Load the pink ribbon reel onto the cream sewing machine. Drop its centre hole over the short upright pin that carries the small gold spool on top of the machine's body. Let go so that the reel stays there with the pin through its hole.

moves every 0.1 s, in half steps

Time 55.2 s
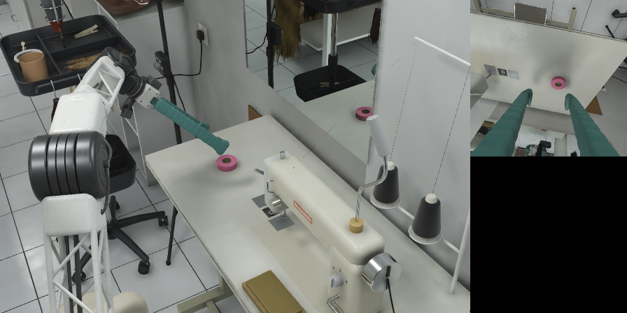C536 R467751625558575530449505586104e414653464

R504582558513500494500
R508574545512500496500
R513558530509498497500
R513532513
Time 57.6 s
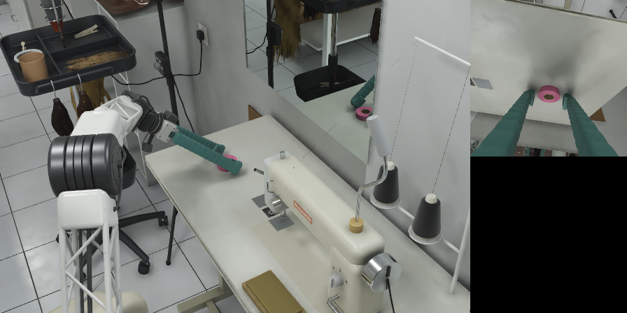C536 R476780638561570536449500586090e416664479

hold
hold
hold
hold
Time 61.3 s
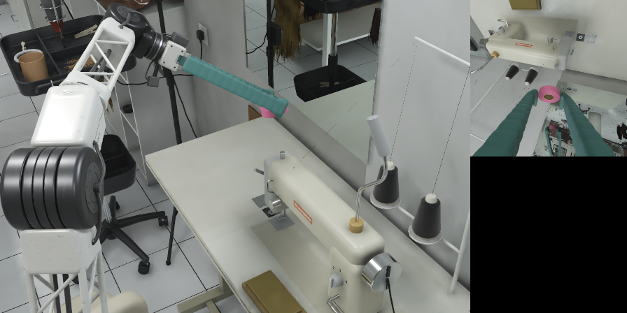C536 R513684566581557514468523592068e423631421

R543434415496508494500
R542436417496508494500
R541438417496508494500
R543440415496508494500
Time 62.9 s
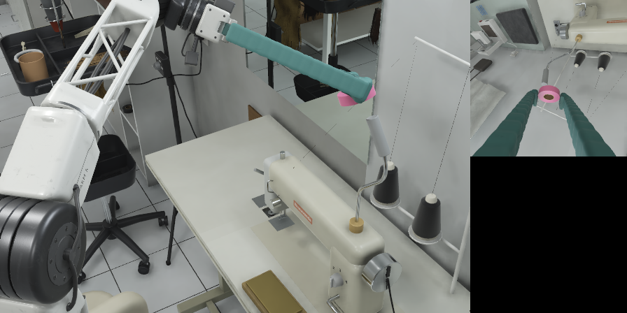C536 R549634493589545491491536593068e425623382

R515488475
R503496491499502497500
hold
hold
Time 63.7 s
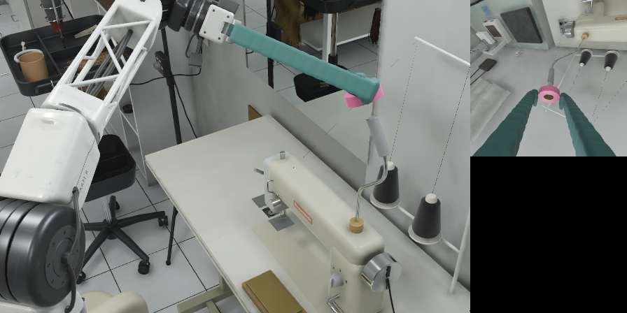C536 R552632488590543489494537593068e425623381

R513528492
R511528491499500502500
R512530489
R510532489
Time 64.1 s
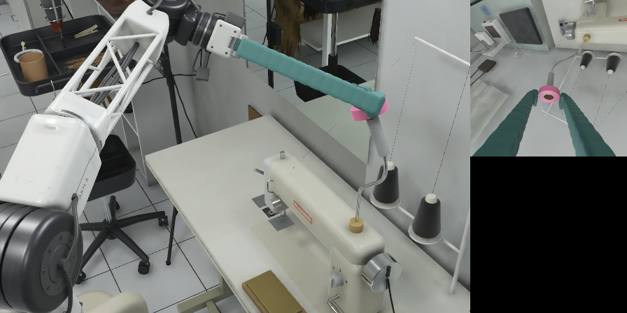C536 R555640486590543488494538592068e424623378

R511532487
R511534485
R513536485
R513540485
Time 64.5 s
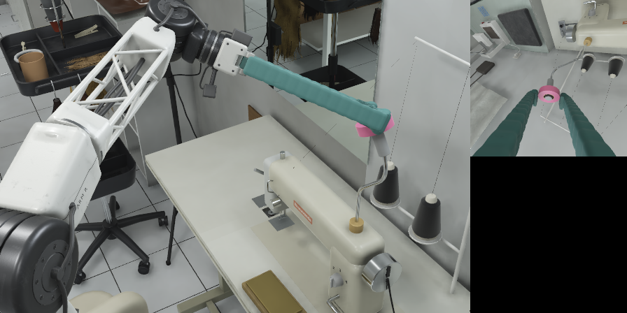C536 R558647483590543488494538592068e424623375

R516542484
R516542482
R516542482
R513540485
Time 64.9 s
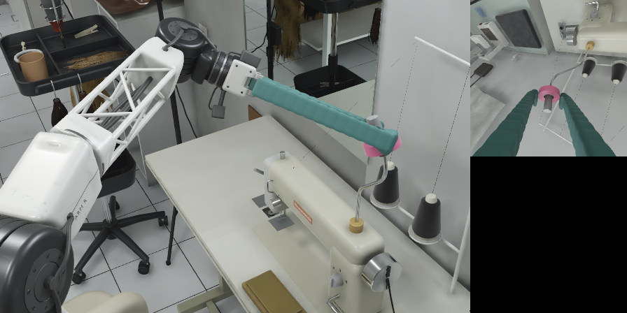C536 R561655480590543488494538592068e423622371

R511536487
R510530489501502503500
R508530488506504506500
R505530491514506509500
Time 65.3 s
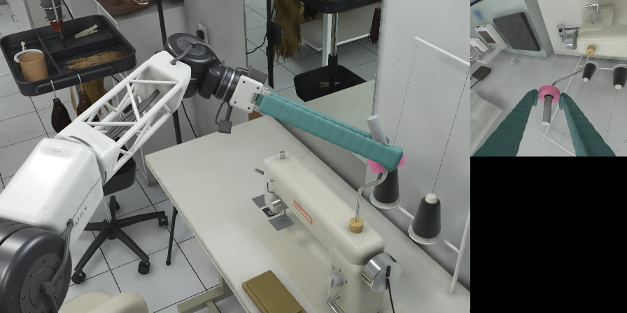C536 R563664477589544488495536593068e423622370

R502526494523508514500
R499522497527506520500
R499518497530504523500
R499518497531504521500
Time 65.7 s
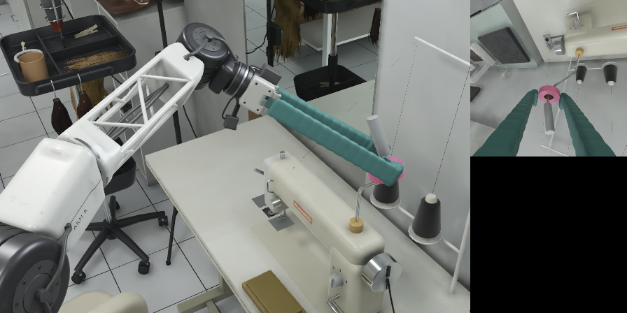C536 R563669476582557493496517598068e422622368

R501520498531504521500
R500520500531504521500
R499518502531504521500
R499522502529506520500
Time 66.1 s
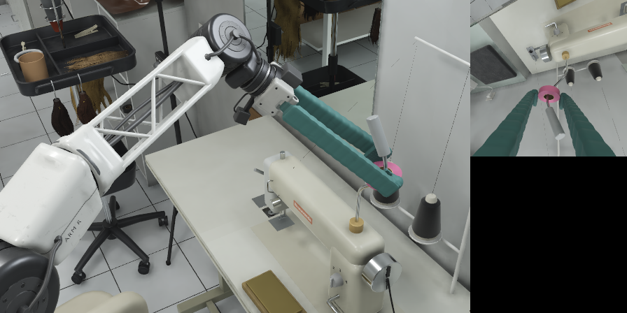C536 R563673476573568504498497600068e420622364

R498524506528506522500
R494528511528506522500
R490532518527508522500
R487538525523508518500
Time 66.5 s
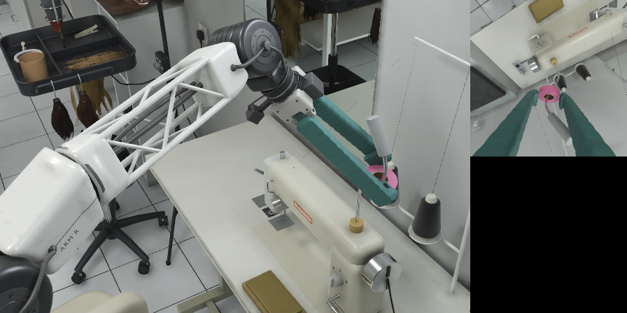C536 R562679479561578517507473596068e418622363

R484540530513504511500
R483538532
R482538534495494496500
R482538534488490492500
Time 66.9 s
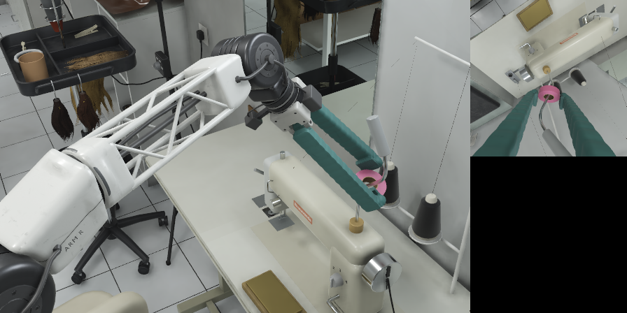C536 R559688486558579520508469595068e419622364

R484542528482490490500
R488550523479490489500
R493556515477488486500
R495558509475488485500
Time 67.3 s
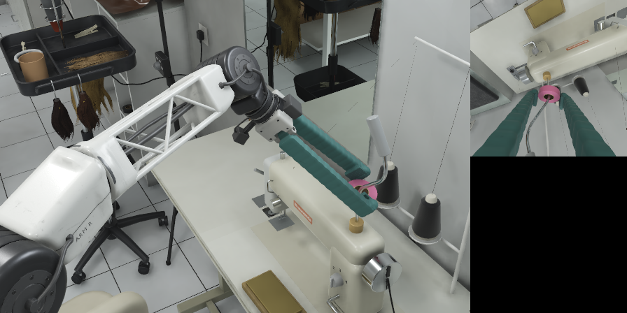C536 R556698491565575513499484599068e422622367

R497560503477492488500
R499558504478498491500
R499546502485500495500
R500534500
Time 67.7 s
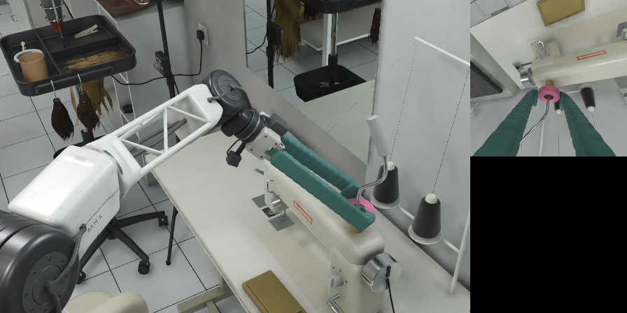C536 R556710492571571503495500600068e424623373

R500522500
R500516500
R499508497500500500500
hold
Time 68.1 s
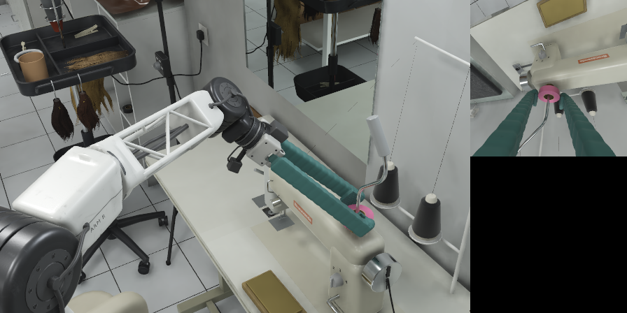C536 R556714492570571503495500600068e425623374

R500500500
hold
R500500500500500500522
R500500500
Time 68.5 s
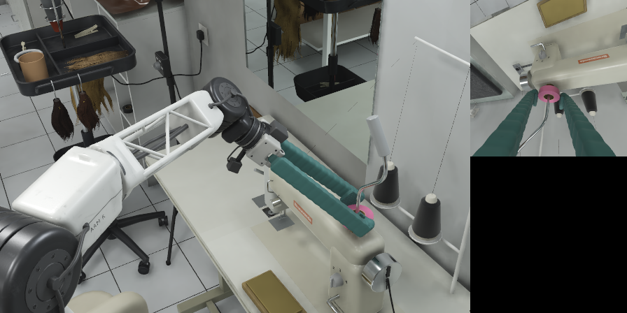C536 R556714492570571503495500600068e425623374

hold
hold
hold
hold
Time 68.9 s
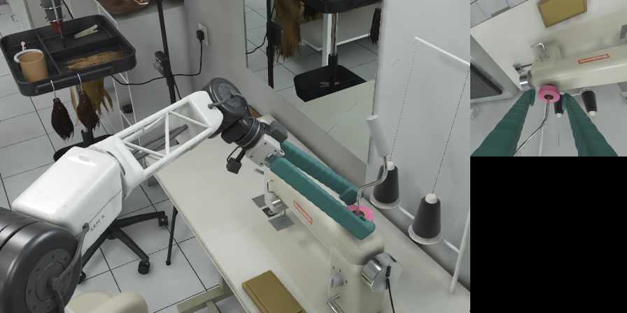C536 R556714492571571503495500600090e425623374

R498498499500500500520
R487488500
R473472497
R457456496
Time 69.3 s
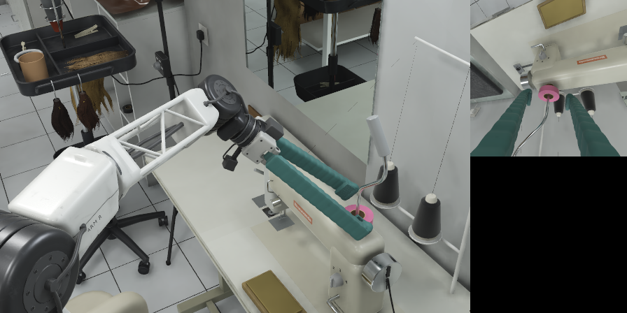C536 R554712492571571503495500600107e424622372

R444446496
R437436498
R435434497
R438438496
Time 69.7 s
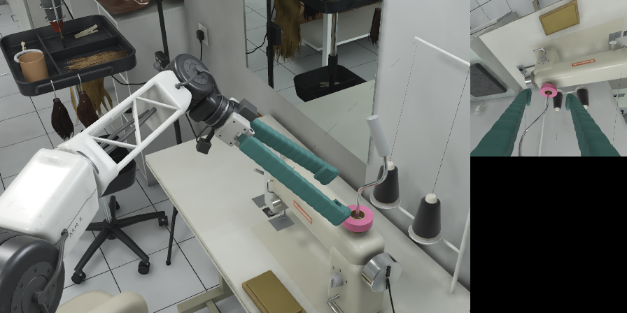C536 R540698491571570504495500600110e421622366

R442442496
R454454497
R469468498
R485484499
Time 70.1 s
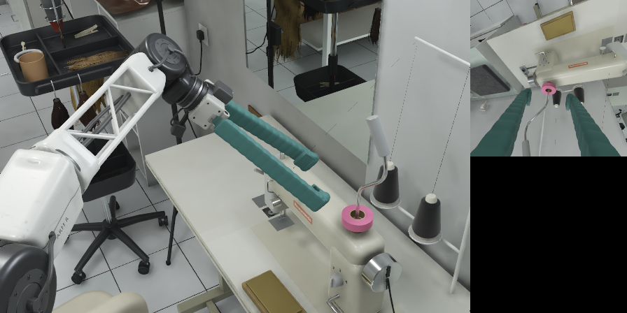C536 R530688490571571504495500600110e420622363

hold
hold
R500500500
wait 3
R499500502
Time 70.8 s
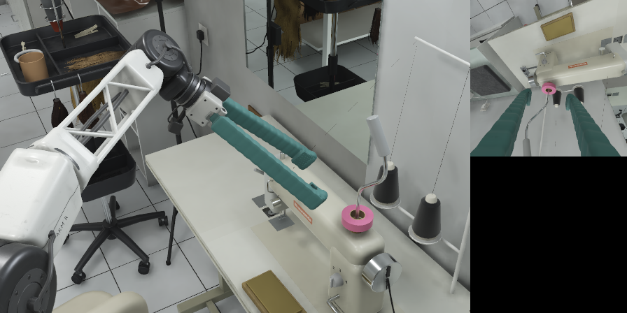C536 R529687490571571503495500600110e420622363

hold
hold
hold
hold
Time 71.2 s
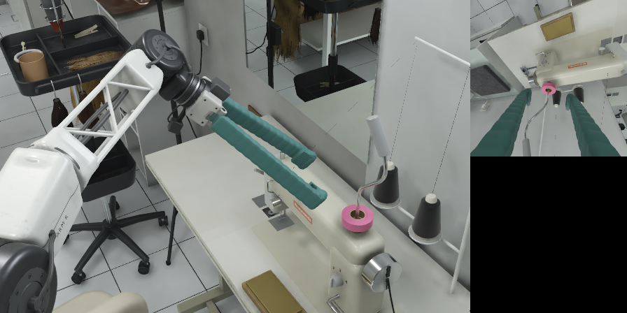C536 R529687490571571503495500600110e420622363

hold
hold
hold
hold
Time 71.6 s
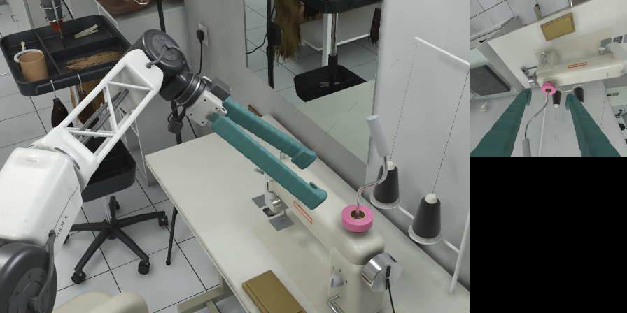C536 R529687490571571503495500600110e420622363

hold
hold
hold
hold
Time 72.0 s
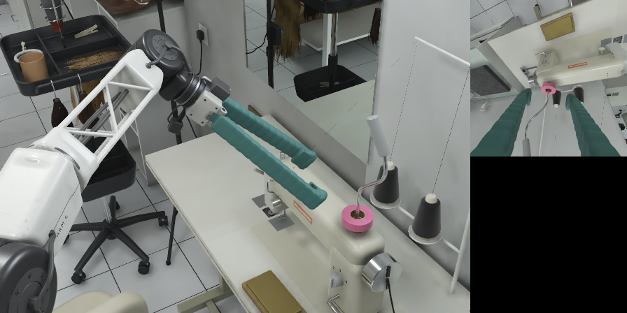C536 R529687490571571503495500600110e420622363

done
